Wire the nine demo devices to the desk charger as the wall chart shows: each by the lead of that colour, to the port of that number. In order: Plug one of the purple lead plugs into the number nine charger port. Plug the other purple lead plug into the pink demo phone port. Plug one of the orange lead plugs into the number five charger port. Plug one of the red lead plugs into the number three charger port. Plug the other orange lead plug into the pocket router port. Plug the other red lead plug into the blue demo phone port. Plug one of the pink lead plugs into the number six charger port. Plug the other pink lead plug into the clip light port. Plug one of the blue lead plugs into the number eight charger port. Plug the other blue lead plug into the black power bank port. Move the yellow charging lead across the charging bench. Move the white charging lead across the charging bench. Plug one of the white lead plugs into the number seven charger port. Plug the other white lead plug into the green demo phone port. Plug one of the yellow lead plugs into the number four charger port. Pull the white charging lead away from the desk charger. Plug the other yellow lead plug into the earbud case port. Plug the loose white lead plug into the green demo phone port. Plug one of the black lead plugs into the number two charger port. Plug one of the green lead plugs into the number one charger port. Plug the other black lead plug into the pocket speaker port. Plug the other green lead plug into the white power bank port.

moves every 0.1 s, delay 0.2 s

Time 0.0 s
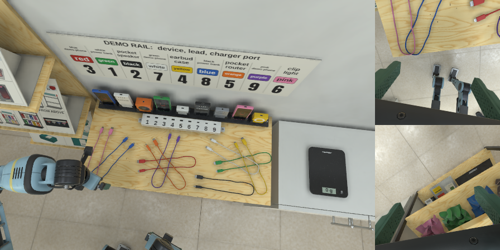C573 R477758208500600501412500547110e537716160 L411739266500600499589499454110e336699256

hold
R500498500e500503501 L500498500e501503502
R500492500e499506503 L500492500e503508505
R500485500e498504504 L500485500e504507506
R500479500e497499504 L500479499e505501505
R500474500501500499500e496493503 L500473499501500500500e506496503
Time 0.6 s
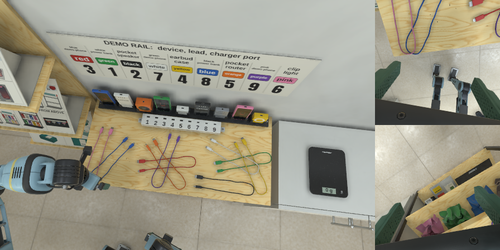C573 R477756208500600501412500547110e537717160 L410737266500600499589499453110e337701257

R500476500e496490502 L500475500e506493502
R500477500e497488501 L501477500e505490501
R500477500e497486500 L501477500e504488500
R500479500e497485499 L500479499500500500500e502487499
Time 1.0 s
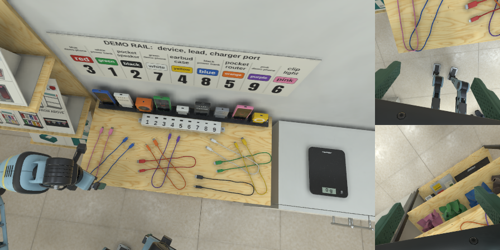C573 R477745208501600502412500547110e536715162 L410725266500600500589500454110e339699259

R500478500e497484499 L500479499e502485498
R499480500e497485499 L500480500e503487498
R500481500e497486499 L500481500e503488498
R500484500e497488498 L500484500e502488498
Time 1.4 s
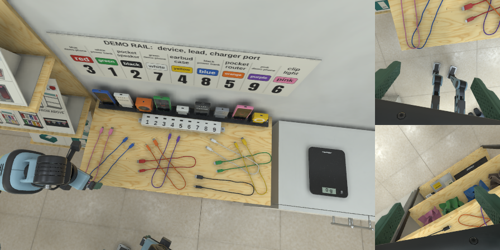C573 R477735208501600502412500547110e534708162 L410715265501600500589500454110e341693258

R500485500e496489497 L500485500e502489498
R500485500e496487495 L500485501e502488497
R500491500e496490495 L501491501499500500500e501490496
R500499500499500501500e497500498 L501500500e501497498
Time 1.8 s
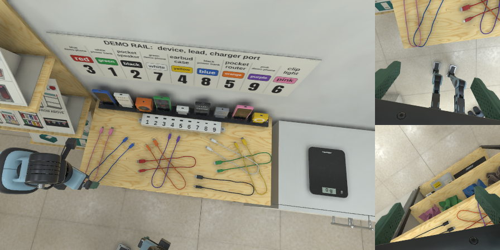C573 R477727208501600502412500547110e532702161 L410708265501600500589500454110e342688258

R500502501 L500503500
hold
L500497500
hold
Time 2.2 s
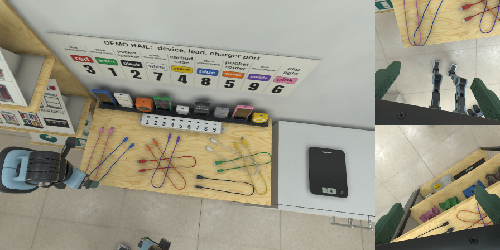C573 R478727208500600501412499547110e531701160 L411708266500600499589499454110e342686257

hold
B505497508
B514491523
B525484540
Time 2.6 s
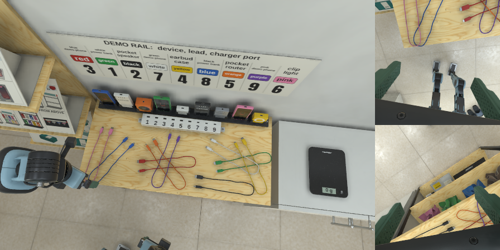C573 R477726209500600501411499546110e532701161 L410707266501600499589499454110e342686257

B534479553
B540476561
B542475565
B541476564
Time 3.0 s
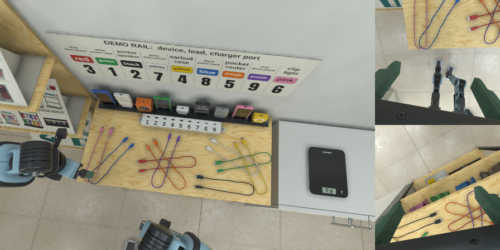C573 R479726229500600501405499533110e540701189 L404707275501600500595499468110e338686255

B536479557
B529483546
B519488532
B508495515
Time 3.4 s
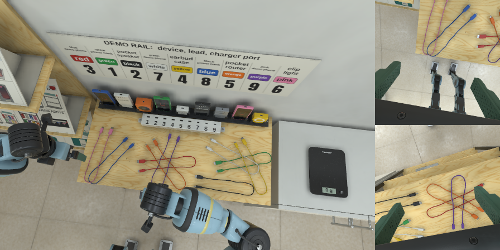C573 R477726252499600501401499516110e543700224 L395707284501600499599499485110e333686253

hold
hold
hold
hold
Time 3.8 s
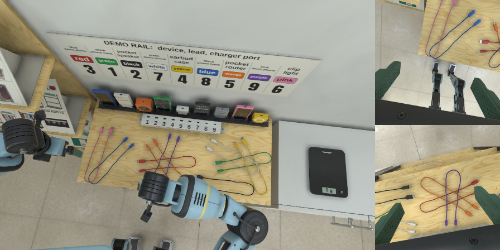C573 R475726254500600501401499513110e543700228 L392707284501600500599499488110e332686252

hold
hold
hold
R489502492495501506460e503496498 L513502493497499493460e497497498
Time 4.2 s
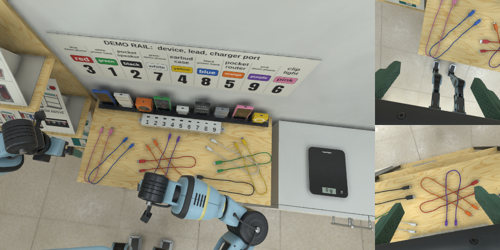C573 R476726255500600501401499513110e543700228 L393707285501600500599499488110e332686252

R476505484490503513460e505493497 L528504486493497485460e494495496
R466502477485505519460e505500497 L539502479488495478460e494501497
R459498471481507524460e502514497 L545498473484493474460e495512500
R458492470478510525460 L546491471482491473460e498518501
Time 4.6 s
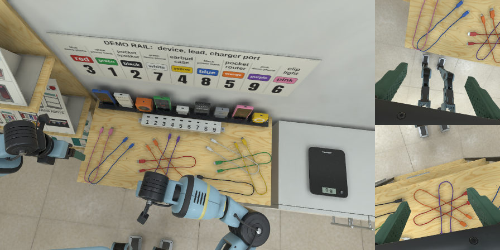C573 R469727250487599491402488516081e544699228 L401708280515599493598484491083e331685251

R460486473477511523464e497529498 L544485472480490474469e500524502
R463480477476512521500e495530498 L540479474478489476500
R466476481475513520500e497526497 L535475476476489478500
R470472486474514519500 L530471480475488479500
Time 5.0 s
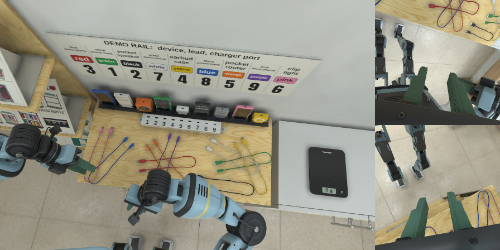C573 R451723238451580466415464538025e544707227 L420703268553580472585449514030e330692251

R474470491474514518500 L527469485473488481500
R477468498474515516500 L523466490473488482500
R479469503473515514500 L519466494472488484500
R482469509472515513500 L515466499471488485500
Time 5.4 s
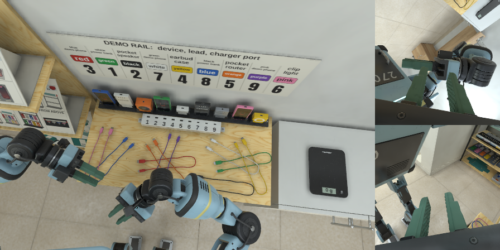C573 R437709233421543455440466572024e542719225 L434689260581542459559440554030e330702251

R486470514472515513500 L512467504470488486500
R489472519471516512500 L509469509470488488500e496510496
R492476523471515510500 L506471513470489489500e495507496
R495480528471515509500 L503475517469489490500
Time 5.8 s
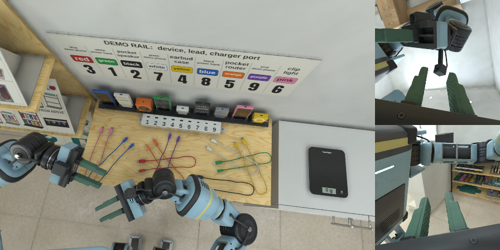C573 R431697238408512462461488591024e541725223 L439676260592511462539459582030e330707251

R497484532471515508500 L501479521469489491500
R500489534471515507500e507501494 L500483523469489491500
R503494536471515507500e509497494 L499488525469490492500
R505499537470515506500e509496494 L497492528469490493500
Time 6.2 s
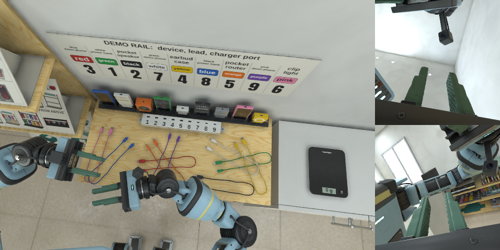C573 R429688252402485488484532593024e543728220 L441665270597481482519504598030e327710248

R506504538470515505500e510492495 L495496529469490494500
R508511537470514504500 L494503530468491495500
R510517537469514504500 L494508529468491495500
R512522535469514503500 L493513529468491496500
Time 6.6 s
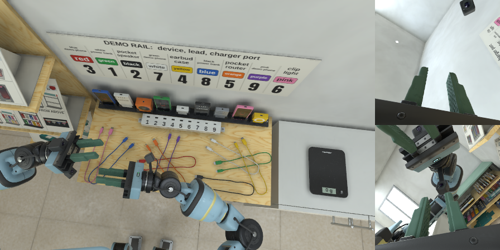C573 R432690269404478519498570571024e547725218 L439663282595471508508549587030e323708246

R513527533469514502500 L492517528468491497500
R515532530470514501500 L491522526469491498500
R516536526469513501500 L490528524468491498500
R516540521469513500500 L490532521468491499500
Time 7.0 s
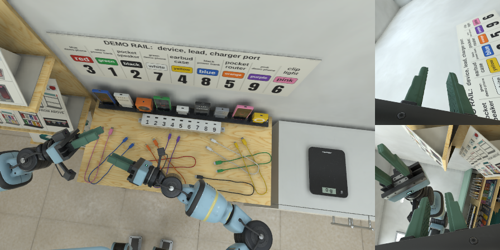C573 R437700282411487543504593536024e551718218 L436669293592475532502581558030e320703245

R517545517469513499500 L490536517468491500500
R518548511469513499500 L489540513468491501500e495478495
R518549506468513499500 L488543509468491501500e496479495
R518551500468512498500 L488545503468491502500e497476495
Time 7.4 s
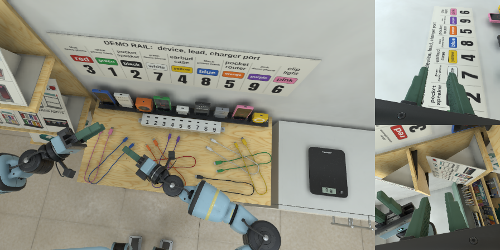C573 R445718291421511561505599489024e554705218 L432684302586495551499599513030e316694242

R518552494468511497500 L487546499468491503500
R518551487468511496500 L486548494468491504500
R518550481468510495500 L486549488468491505500
R518550473468510495500 L485550482468491506500
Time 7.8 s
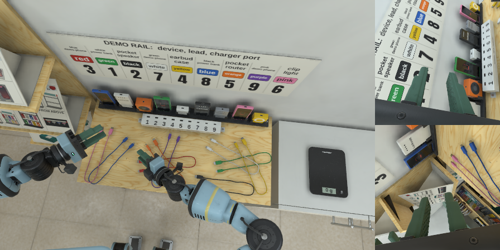C573 R453741290433543561500582443024e553693220 L426704303578524558497593464030e314685240

R518545471470509494500 L485546478470492506500
R514532475476506495500 L487533480477494505500
R508518482484504497500 L491521485484496504500e504485498
R506514484488503497500 L494516487488498504500e503489499
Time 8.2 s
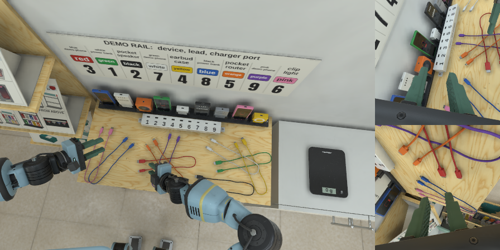C573 R461763278446573541494545411024e544676225 L419725295567557547498565424030e315675238

R506514485489502497500 L495514488489498504500e502495500
R506513486489503497500e485488505 L494515488489497503500
R507513485489503497500e494497503 L492516486488497503500e497504499
R508513482488503497500e499502501 L490518480486497505500e496507499
